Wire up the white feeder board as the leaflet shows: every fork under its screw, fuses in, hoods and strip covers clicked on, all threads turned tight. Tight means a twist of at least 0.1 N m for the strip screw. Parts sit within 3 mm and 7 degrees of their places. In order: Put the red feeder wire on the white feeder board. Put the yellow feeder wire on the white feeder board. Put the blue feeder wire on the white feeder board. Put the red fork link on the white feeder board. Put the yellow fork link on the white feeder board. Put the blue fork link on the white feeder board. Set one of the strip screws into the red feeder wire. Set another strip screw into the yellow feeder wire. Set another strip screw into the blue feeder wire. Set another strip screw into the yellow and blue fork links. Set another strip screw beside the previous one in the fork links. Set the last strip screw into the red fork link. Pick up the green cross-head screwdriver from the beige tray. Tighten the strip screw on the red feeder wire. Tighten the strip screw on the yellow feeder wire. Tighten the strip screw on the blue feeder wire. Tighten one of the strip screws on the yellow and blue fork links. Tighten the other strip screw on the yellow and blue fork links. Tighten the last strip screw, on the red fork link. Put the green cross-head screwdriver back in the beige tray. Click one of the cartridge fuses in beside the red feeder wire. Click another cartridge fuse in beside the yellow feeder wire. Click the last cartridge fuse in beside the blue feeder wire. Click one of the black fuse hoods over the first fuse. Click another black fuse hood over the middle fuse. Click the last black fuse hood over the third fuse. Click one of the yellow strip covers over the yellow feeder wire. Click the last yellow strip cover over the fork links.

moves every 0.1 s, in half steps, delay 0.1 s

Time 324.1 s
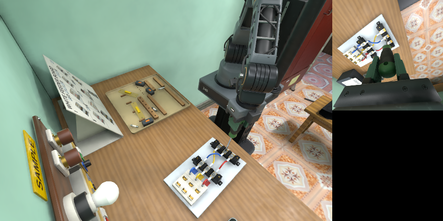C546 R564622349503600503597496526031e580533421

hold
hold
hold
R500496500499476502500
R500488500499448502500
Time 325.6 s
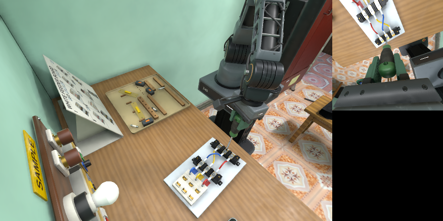C546 R564620350497600501452497588031e582532423

R499498502500376500500
R497500500500378500500
R496500502502378501500
R499500502502378501500
R499498502500378500500
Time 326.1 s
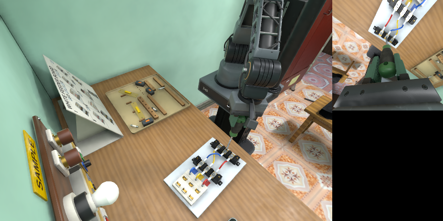C546 R564621350497600498400497495031e582531425

R498498499500378500500
R497498498500378500500
R498500499500378500500
R498500499500378500500
R498500499500386500500
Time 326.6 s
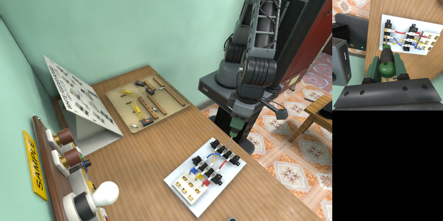C546 R563620350501600496461497408031e581531425

R498508499500426500500
R500514500500480500500
R500510503500542500500
R502506501500590500500
R502504501500612500500
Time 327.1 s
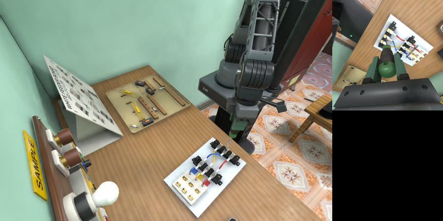C546 R563622350502600496481497402031e581532424

R502504501500618500500
R502504501498618499500
R502504501498618499500
R503504500498618499500
R503504500498618499500
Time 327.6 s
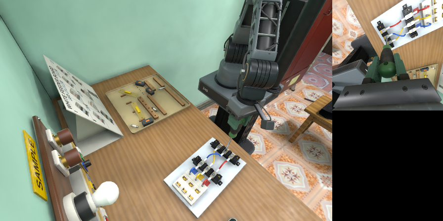C546 R564622350497600497405496469031e581532425

R501504498498618499500
R502504497498618499500
R502504497498618499500
R501504498498618499500
R500504497498620499500
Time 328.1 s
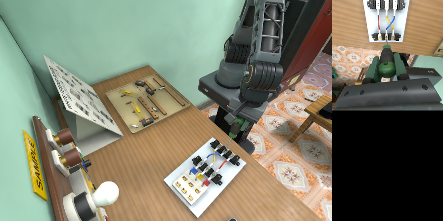C546 R564622350496600501427496568031e582532423

R500504497498618499500
R500504497497618500500
R500504497497618500500
R498504496497618500500
R498502496497618500500
